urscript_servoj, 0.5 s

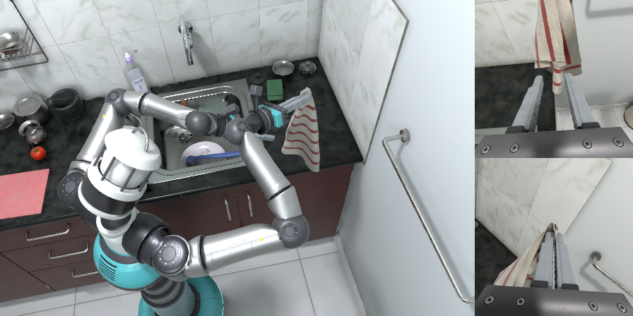R joints 102 51 -69 114 -150 90 45, 545 -239 594, 94 -30 -15, -23 -91 36, 2. L joints 106 21 -93 105 -126 45 60, 495 -148 437, 63 -63 -45, -71 -71 0, 34. Torso joints 178. Camera -148 -586 1394, 43 39 -81, 57 -81 -9
servoj([1.7785, 0.8867, -1.2110, 1.9928, -2.6247, 1.5769, 0.7903]) # right
rq_move(247) # right
servoj([1.8472, 0.3736, -1.6169, 1.8267, -2.1947, 0.7814, 1.0550]) # left
rq_move(146) # left
set_torso([0.178])

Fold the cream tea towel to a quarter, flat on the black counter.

servoj([1.9037, 0.8615, -1.2187, 1.8286, -2.3085, 1.5646, 0.2976]) # right
rq_move(254) # right
